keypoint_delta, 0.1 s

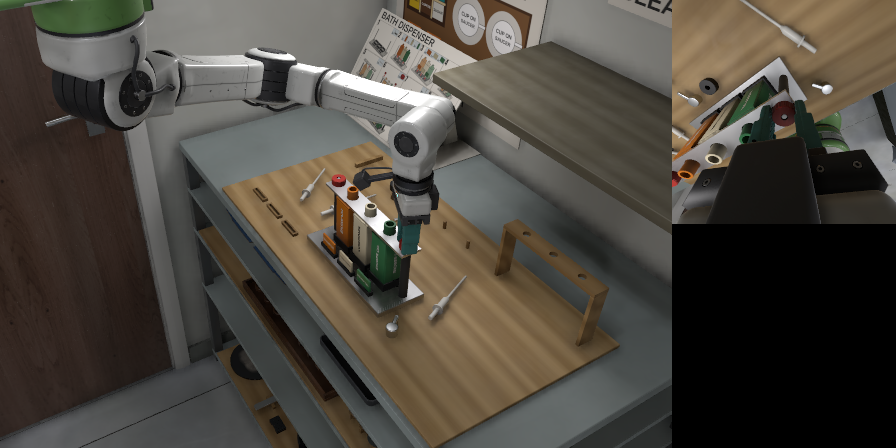R 135 791 973, 0 100 0, 12 0 -99, 28. Base. Camera 950, 0 61 79, 100 0 0

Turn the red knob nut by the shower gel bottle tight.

R500500500520500490481500510 B500500500
